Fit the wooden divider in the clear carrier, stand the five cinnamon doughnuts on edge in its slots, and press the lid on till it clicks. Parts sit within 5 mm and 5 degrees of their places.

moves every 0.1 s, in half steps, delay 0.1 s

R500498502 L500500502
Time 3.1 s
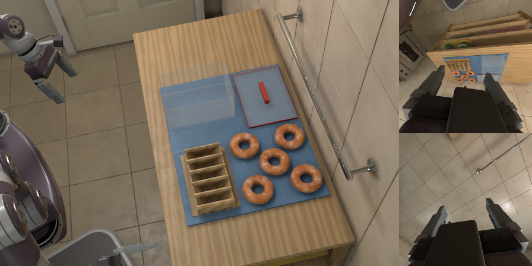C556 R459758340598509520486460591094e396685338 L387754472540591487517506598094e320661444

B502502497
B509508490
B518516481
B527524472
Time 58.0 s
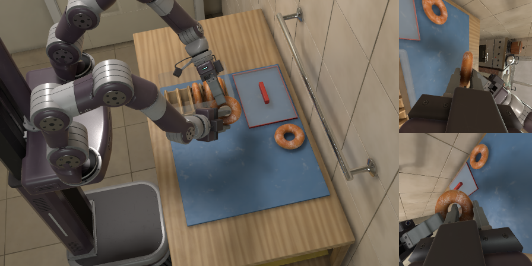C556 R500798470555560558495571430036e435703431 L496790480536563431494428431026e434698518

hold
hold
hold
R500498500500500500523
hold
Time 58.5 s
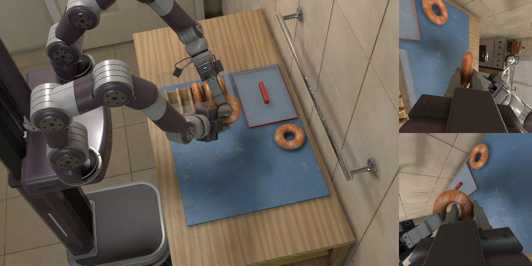C556 R500798470555561558495571430037e435703431 L496790480537563431494428431025e434697518

hold
R498496504 L498502498
hold
L498498500500500500497
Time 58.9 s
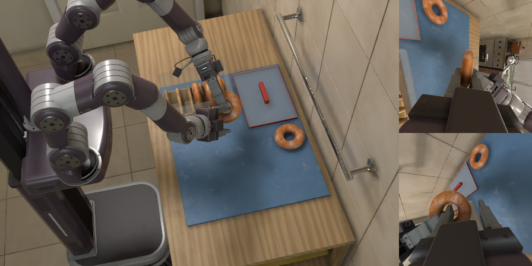C556 R501798470555561558495571430060e435703431 L496790480536563431494428431024e434698518

hold
hold
hold
hold
R491490493500502500500 L493498505502504498500
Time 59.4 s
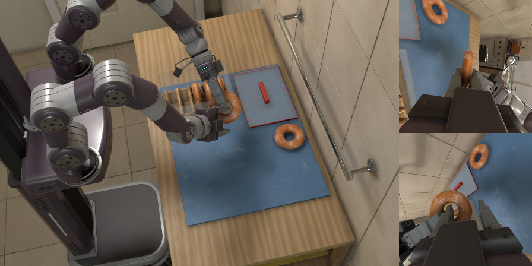C556 R500798470555561558495571430060e435703431 L496790480536563431494428431023e434698518

R478474478500504500500 L484498515507514493500
R487472471 L471498525513524487500
R526490480500494502500 L462498536518534484497
R561512492497484508500 L460500542520540482496
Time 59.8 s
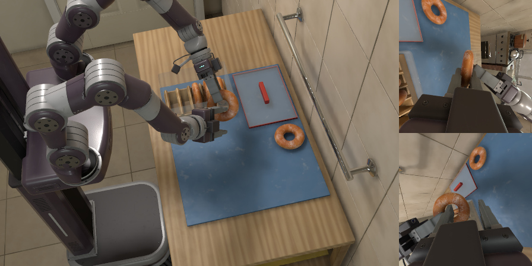C556 R498794467556560557494571430060e431700429 L493790483533565431484432428022e433697520

R574528503491474509500 L461502544522542482508
R572534507483470510500 L459502544524542482500
R564530506477468510500 L455500544524542480508
R558528504471470505500 L453500544522544480500
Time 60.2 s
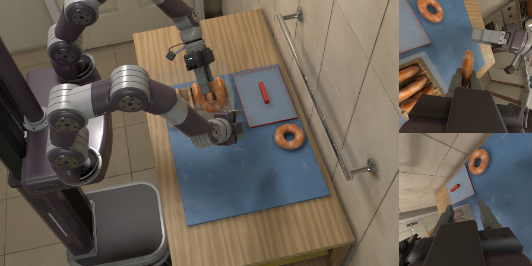C556 R513800467541568561501566425060e447705428 L485790492522571433453448429021e429694524

R556528502468474501500 L453500546522544482500
R560528500462478498500 L457500546524542482500
R564528500459480492500 L459500546524542482500
R568530499457484486500 L457500546524542480500
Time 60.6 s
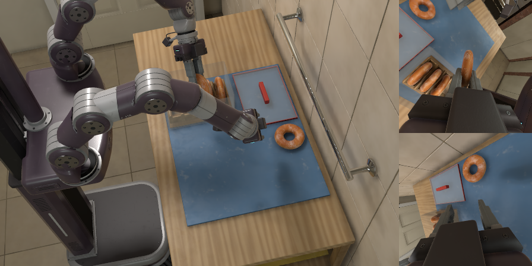C556 R526806467527582550516547413060e458713431 L476790502513579440426468441021e425691527

R570534501456490480500 L457502546524542480500
R570542503458492474500 L459500544522540482500
R564552506467494473500 L466500541520538484500
R550552507476496476500 L471500533517532488500
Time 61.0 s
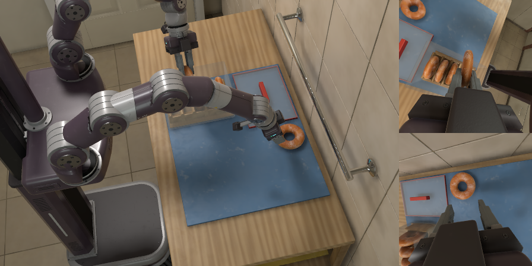C556 R542814467534591525529515405060e465724440 L467791512509586450408488464021e419687528

R531544507487498485500 L477500526513522491500
R516530506 L484498515509514493500
R506514505498500496500 L491498505504508496500
hold
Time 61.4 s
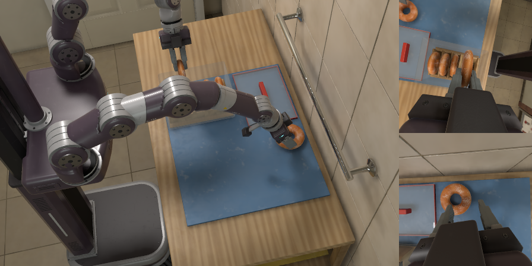C556 R550824468543589515532501405060e468735444 L462791518508590457402499480021e416685529

hold
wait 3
R498498498
hold
hold
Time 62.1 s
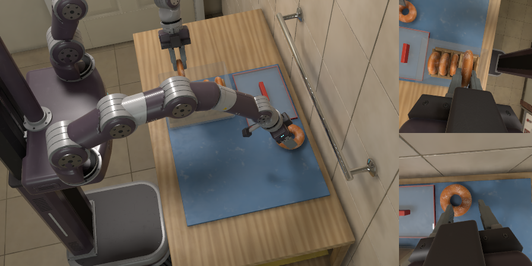C556 R550825468545588515532500405060e468736444 L462791518507590458402499482021e416685529

hold
R508518501500500500497 L498514500502500500500
R518538506 L498532502
R520544506 L500548502
R520540506500502500497 L500558500
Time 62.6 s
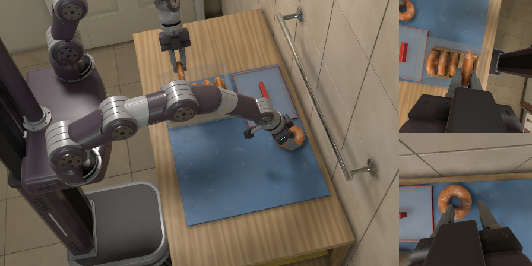C556 R552829469544588515532500405057e469742445 L462795518507591458402499482021e418687529

R516536506 L496566500
R512528505502500498497 L496566500
R506514503 L498556500
R500504498500500498497 L496548500
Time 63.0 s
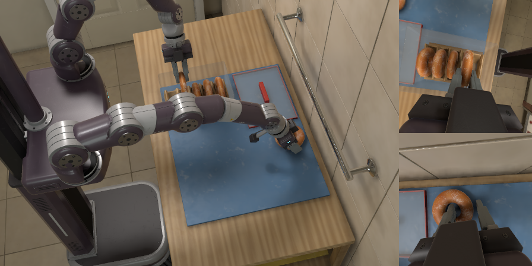C556 R556837470544589515531501405051e470755445 L462809518507590458402499482021e427695532

L496544500
R496498500500500500497 L498540500
L498536500
R498498500500500500497 L498530500
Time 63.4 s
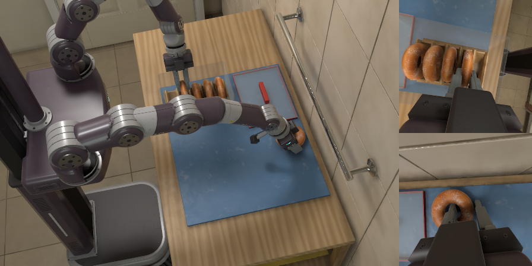C556 R556838470544588515531501405045e470756445 L462820518507590458402499482021e434704535

L498516500
R496498498500500500497
hold
hold
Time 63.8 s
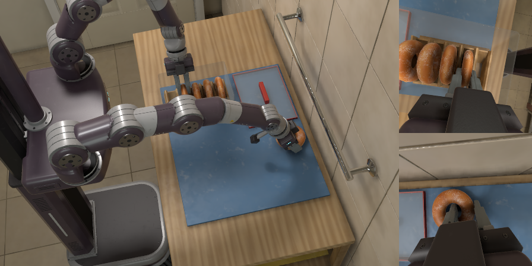C556 R556838470544588515531501405040e470756445 L462823518507590458402499482021e435705535

R498498500500500500497
hold
hold
L498498498500500500514
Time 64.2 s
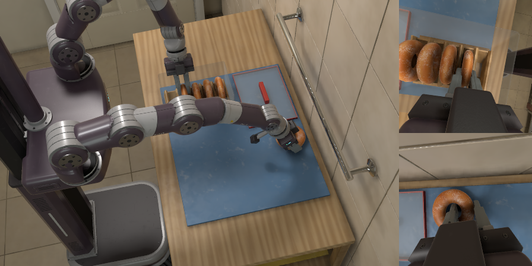C556 R556838470544588515531501405039e470756445 L462823518507591458402499482021e435705535

L498498498500500500510
hold
hold
R498486498 L498488504
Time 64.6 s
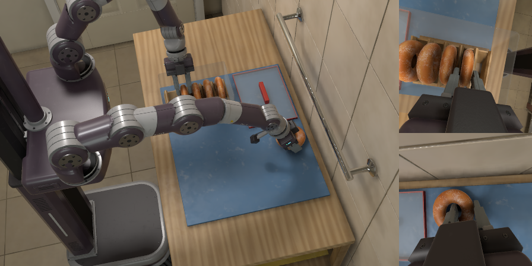C556 R556838470544588515531501405039e470756445 L462823518507591458402499482031e435705535

R498464498 L495464514
R496440500 L494436516500498500500
R492420499502500500500 L497412508
R480412500506502501497 L505410490495490506500
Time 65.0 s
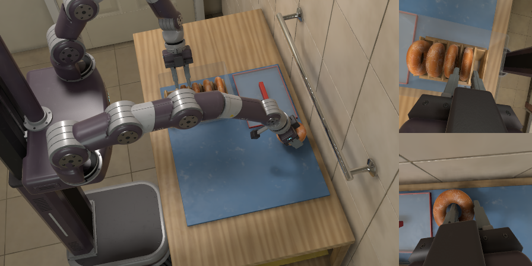C556 R556829470544588515531501405039e470750445 L462814521508591458402499481031e431700535

R458418498516508502500 L519426472487476513500
R440436500524512504500 L530446459480464518500
R430456501528512505500 L537460455476456520500
R425470503530512505500 L537470453476454520500
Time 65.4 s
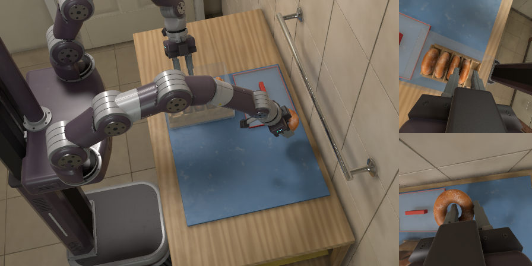C556 R545813471545585526524516404038e464724442 L468798514509586450411484458031e424692531

R424474500529514507500 L537474451476454520500
R424474496532516505500 L537474451474454520500
R422474496532514505500 L539472454474454520500
R422474498532514505500 L539472454474454520500
